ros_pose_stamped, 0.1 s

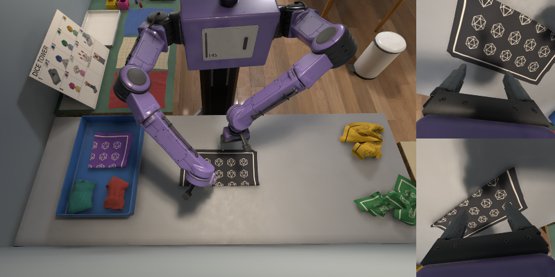R 553 -135 882, -19 3 -98, -47 -88 6, 83. L 424 4 882, 9 -3 -100, 10 -99 3, 83. Base. Camera 786 -124 1757, -42 2 -91, 8 100 -1
right_pose: {position: {x: 0.5531, y: -0.1353, z: 0.8819}, orientation: {x: 0.964, y: -0.247, z: -0.095, w: 0.008}}
right_gripper: {position: 0.0833}
left_pose: {position: {x: 0.4241, y: 0.0037, z: 0.8819}, orientation: {x: 0.998, y: 0.049, z: 0.043, w: 0.015}}
left_gripper: {position: 0.0835}
base: {forward: 0.0000, left: 0.0000, turn_left: 0.000}

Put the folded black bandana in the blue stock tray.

right_pose: {position: {x: 0.5657, y: -0.1052, z: 0.8761}, orientation: {x: 0.979, y: -0.169, z: -0.111, w: 0.007}}
left_pose: {position: {x: 0.4276, y: -0.0220, z: 0.8762}, orientation: {x: 0.999, y: 0.005, z: 0.035, w: 0.005}}
